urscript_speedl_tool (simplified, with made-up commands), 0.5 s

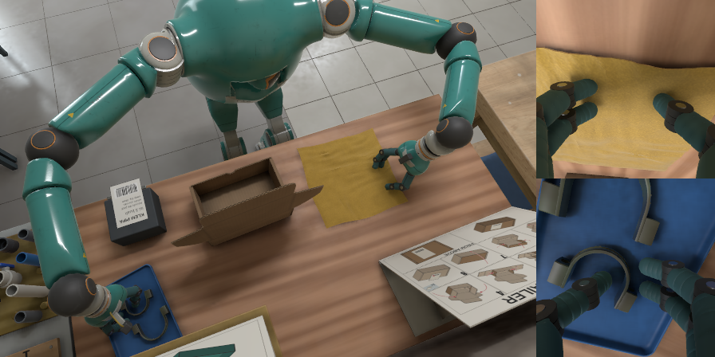R -326 839 -20, 5 99 -14, -58 -8 -81, 23, tips 0 -21 146, 12 20 147, -12 20 147. L 341 846 337, -34 94 -6, 33 6 -94, 49, tips 0 33 146, 12 -32 147, -12 -33 146. Base. Camera 1646, 1 93 36, 100 -1 0

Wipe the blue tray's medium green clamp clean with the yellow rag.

right: speedl(in_tool([0.000, 0.001, 0.001, 0.00, 0.00, 0.00]), a=5)
right: rq_move(234)
right: set_thumb([0.000, 0.014, 0.000])
right: set_index([0.000, -0.017, -0.001])
right: set_middle([0.000, -0.013, 0.000])
left: speedl(in_tool([0.000, 0.000, 0.000, 0.00, 0.00, 0.00]), a=5)
left: rq_move(142)
left: set_thumb([0.000, 0.002, -0.002])
left: set_index([0.000, -0.001, -0.002])
left: set_middle([0.000, 0.000, 0.000])
set_base([0.000, 0.000, 0.000])
